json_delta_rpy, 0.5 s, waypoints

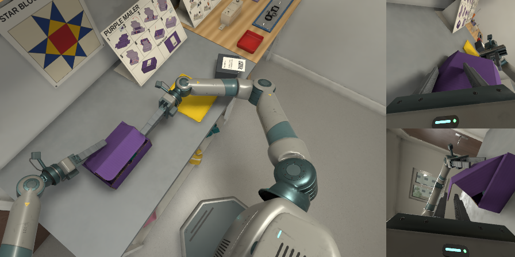R 582 -97 165, -7 100 0, 17 1 -98, 22. L 719 50 93, 6 -87 -50, -50 -46 74, 80. Base. Camera 249 42 911, 24 -33 -91, -79 -62 1

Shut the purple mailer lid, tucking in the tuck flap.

{"right": {"position": {"x": -8.9, "y": 3.3, "z": 46.5}, "rotation": {"roll": -7.6, "pitch": -15.9, "yaw": 2.6}}, "left": {"position": {"x": -0.4, "y": -0.8, "z": -0.1}, "rotation": {"roll": 0.1, "pitch": 0.0, "yaw": -0.1}}}
